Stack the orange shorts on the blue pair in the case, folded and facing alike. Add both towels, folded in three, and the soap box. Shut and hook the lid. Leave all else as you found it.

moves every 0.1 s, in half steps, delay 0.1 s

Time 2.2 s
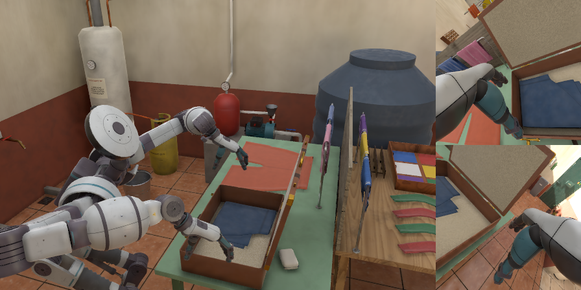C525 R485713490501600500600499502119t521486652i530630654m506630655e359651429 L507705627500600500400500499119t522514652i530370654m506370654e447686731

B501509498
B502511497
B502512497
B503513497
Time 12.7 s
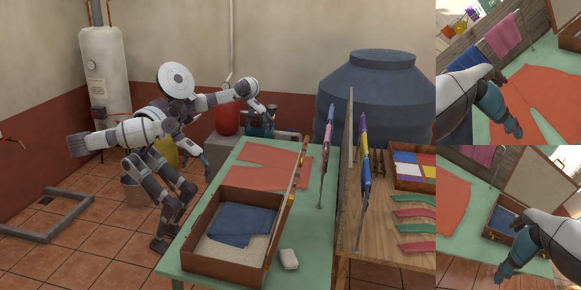C525 R465713642501600500588499452119t521486652i530630654m506630655e328679640 L552705749500600500413500549119t522514652i530370654m506370654e553687870

Re513540486
Re512534489
Re511532490
hold
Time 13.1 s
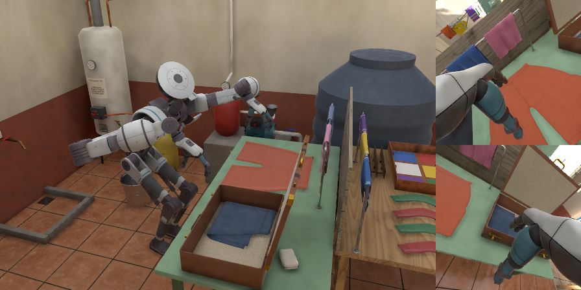C525 R465713642501600499588499452119t521486652i530630654m506630655e330687638 L552705749500600500413500549119t522514652i530370654m506370654e553686870

Re508518494
hold
R500500500e506516495
Re507512496
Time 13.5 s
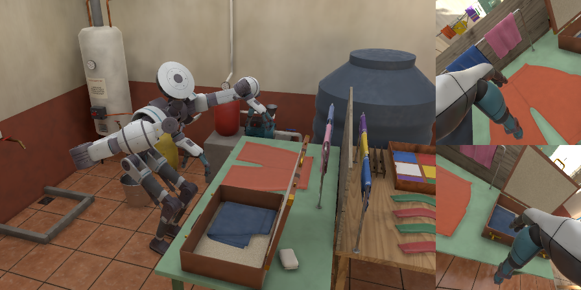C525 R465713642501600499588499452119t521486652i530630654m506630655e331691637 L552705749500600500413500549119t522514652i530370654m506370654e553686870

hold
Re503508496
hold
hold
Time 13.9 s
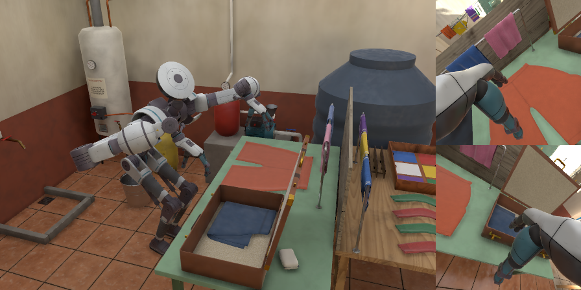C525 R465714642500600499588499452119t521486652i530630654m506630655e332693636 L552705749500600500413500549119t522514652i530370654m506370654e553686870

Re503506496
hold
hold
Re503506496
